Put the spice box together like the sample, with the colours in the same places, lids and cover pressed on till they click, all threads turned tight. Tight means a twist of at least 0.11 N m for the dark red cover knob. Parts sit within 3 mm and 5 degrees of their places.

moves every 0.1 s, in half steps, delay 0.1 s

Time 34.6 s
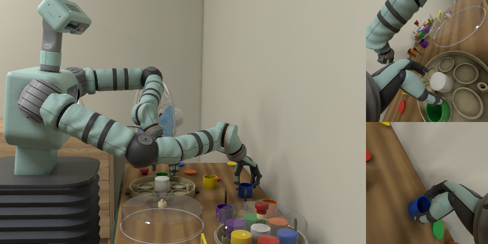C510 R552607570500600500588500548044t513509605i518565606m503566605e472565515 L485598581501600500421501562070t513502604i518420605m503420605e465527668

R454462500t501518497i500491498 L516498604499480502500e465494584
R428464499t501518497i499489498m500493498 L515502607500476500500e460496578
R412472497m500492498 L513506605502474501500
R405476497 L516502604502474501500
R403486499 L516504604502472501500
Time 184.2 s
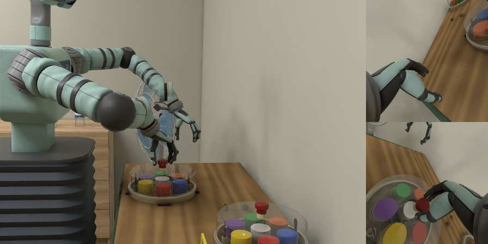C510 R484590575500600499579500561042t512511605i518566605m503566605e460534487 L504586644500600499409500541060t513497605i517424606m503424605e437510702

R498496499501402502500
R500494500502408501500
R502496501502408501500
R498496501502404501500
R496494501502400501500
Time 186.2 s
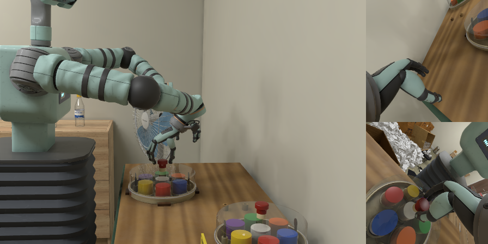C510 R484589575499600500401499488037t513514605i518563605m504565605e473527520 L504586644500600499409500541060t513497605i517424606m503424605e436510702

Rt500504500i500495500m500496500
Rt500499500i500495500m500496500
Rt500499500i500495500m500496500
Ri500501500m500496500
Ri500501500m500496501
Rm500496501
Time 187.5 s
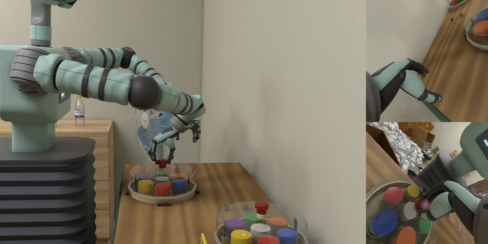C510 R484589575500600500400500495026t513518604i518558605m503557605e472528518 L504586644500600499409500541060t513497605i517424606m503424605e437510702

R499502498500582500500t501513497
R499502498501594498500t501516496i499490497e482506427
R498504499501602498500t501518496i499489497m500495499
R500504500502604501500t502520495i499487496m500494498
R501506498502604501500
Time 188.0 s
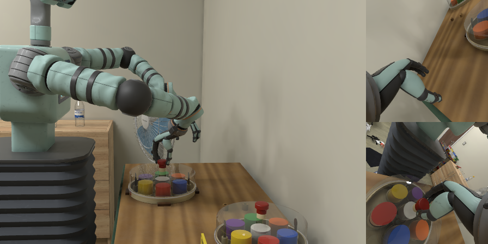C510 R484590575501600500434500575026t512518604i518557605m503556605e467529498 L504586644500600499409500541060t513497605i517424606m503424605e437510702

R501506498500602500500m501495498e472480434
R501506498500600500500
R501508496500596500500
R499506498502592501500e486494475
R497506497502590501500e480540480
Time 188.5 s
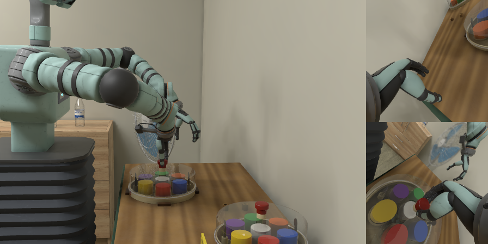C510 R484590575500600499521501598026t512518604i517557605m504556605e462522486 L504586644500600499409500541060t513497605i517424606m503424605e437510702

R499506498500592500500
R499506498500598500500
R499506496501598498500
R499506496501588498500
R499504498501574498500
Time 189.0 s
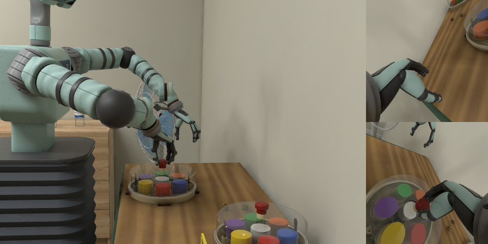C510 R484590575500600500589500546026t512518604i518557605m504557605e461536489 L504586644500600499409500541060t513497605i517424606m503424605e437510702

R499504498498558499500
R499506496498546499500
R499504496498538499500t506519495
R499504496498530499500
R499504496500526500500
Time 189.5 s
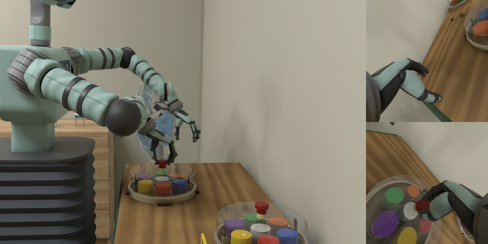C510 R484590575500600500600500506026t509518604i518557605m504557605e463541498 L504586644500600499409500541060t513497605i517424606m503424605e437510702

R499504496500522500500t508519495
R499504496498520499500
R499504496498520499500t510520495
R499504498500518500500
R499504498500516500500
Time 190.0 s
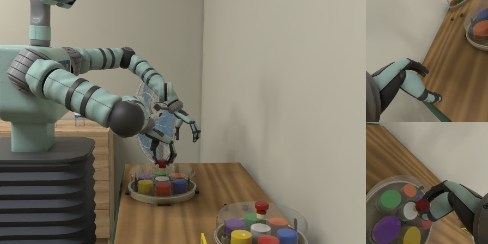C510 R485590575501600500599499489026t509518604i518557605m504557605e464542502 L504586644500600499409500541060t513497605i517424606m503424605e437510702

R499504496499516502500
R497504495498514501500t512520495
R499504498498508499500
R499504498
Rt514520495m499494499
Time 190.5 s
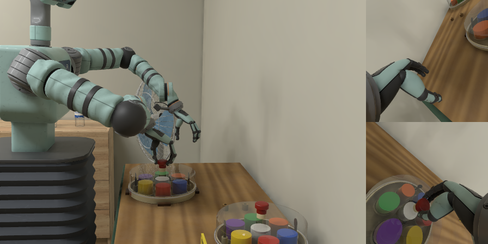C510 R485590575500600500598500480026t508518604i518557605m504557605e465542504 L504586644500600499409500541060t513497605i517424606m503424605e437510702

hold
Rt509512498i499492498m500497499
R499502498t501502500i500499500m501500500
R499500498t500499500i500501500m501501500
R499498498t500499500i500502500m501502500
R496496499t501498500i500502500m500503500
R496496499t501498500i500503500m500503500
R498494499t502493500i499509500m500508500
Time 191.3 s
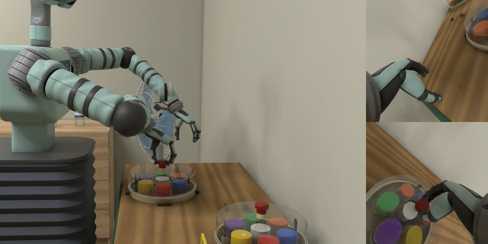C510 R485590574500600500598500479030t508516604i519559605m504559605e465542505 L504586644500600499409500541060t513497605i517424606m503424605e437510702

R499490498t503489500i499513500m500513500
R499486498t503485500i499517500m500517500
R498482499t503487500i500514500m499515500
R496476493500498500500
R494472478500490500500
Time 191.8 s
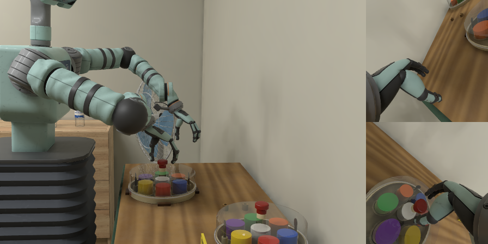C510 R485587574500600500598500480064t511501604i518578606m504578606e466539504 L504586644500600499409500541060t513497605i517424606m503424605e437510702

R492474467500482500500
R490480462502474501500
R490482460500468500500
R491486462500466500500
R493488465500466500500
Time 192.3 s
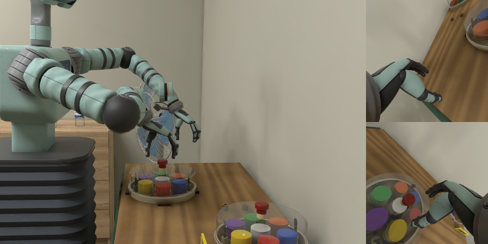C510 R483581565500600500600500502069t512498604i518580606m503580606e459537488 L504586644500600499409500541060t513497605i517424606m503424605e437510702

R492488467500466500500
R492488467500468500500
R492490467499466502500
R491488464499466502500
R491486462500466500500
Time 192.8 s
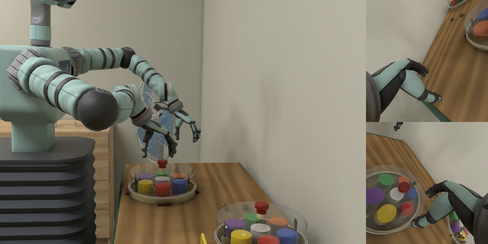C510 R481579557500600500595500531069t512498604i518580606m503580606e451532475 L504586644500600499409500541060t513497605i517424606m503424605e437510702

R491486462500468500500
R490486462502474501500
R492488469502482499500
R496492484
hold
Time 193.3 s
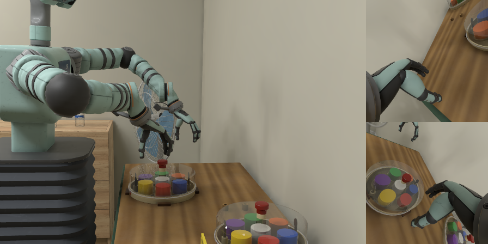C510 R479576546501600501583499556069t512498604i518580606m503580606e438522462 L504586644500600500409500541060t513497605i517424606m503424605e437510702

R498498499
hold
hold
hold
hold
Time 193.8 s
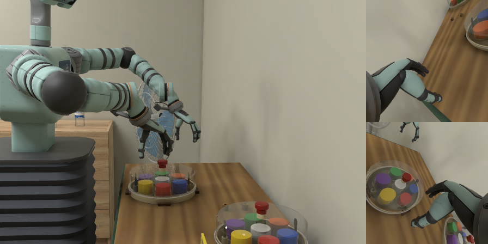C510 R479576546500600501583499556069t512498604i518580606m503580606e438522462 L504586644500600499409500541060t513497605i517424606m503424605e437510702

hold
hold
hold
hold
hold
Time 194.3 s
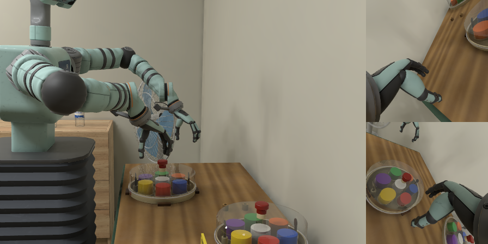C510 R479576546500600501583499555069t512498604i518580606m503580606e438522462 L504586644500600500409500541060t513497605i517424606m503424605e437510702

done
